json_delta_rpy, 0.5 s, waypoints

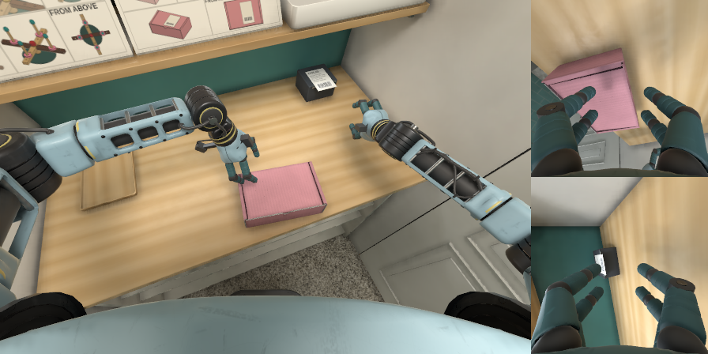R 644 -292 123, 86 6 -50, -50 -3 -87, 47, tips 19 -31 131, 19 31 131, -19 31 131, -19 -31 131. L 461 46 119, 1 -32 -95, 100 -6 3, 63, tips 19 40 131, 19 -39 131, -19 -39 131, -19 39 131. Base. Head 0 60. Camera 120 1 648, 50 0 -86, 0 -100 0

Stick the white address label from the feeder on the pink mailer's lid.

{"right": {"position": {"x": 0.1, "y": -1.5, "z": -1.0}, "rotation": {"roll": 0.1, "pitch": 0.0, "yaw": 0.0}, "index": {"index_x": 0.0, "index_y": 0.2, "index_z": 0.0}, "middle": {"middle_x": 0.0, "middle_y": 0.3, "middle_z": 0.0}, "ring": {"ring_x": 0.0, "ring_y": 0.2, "ring_z": 0.1}}, "left": {"position": {"x": 0.5, "y": -2.1, "z": -0.7}, "rotation": {"roll": 0.1, "pitch": 0.1, "yaw": 0.0}, "grip": 0.57, "thumb": {"thumb_x": 0.0, "thumb_y": 0.2, "thumb_z": 0.0}, "index": {"index_x": 0.0, "index_y": -0.4, "index_z": 0.0}, "middle": {"middle_x": 0.0, "middle_y": -0.4, "middle_z": 0.0}, "ring": {"ring_x": 0.0, "ring_y": 0.4, "ring_z": 0.0}}, "base": {"forward": 27.8, "left": -89.2, "turn_left": 8.9}}
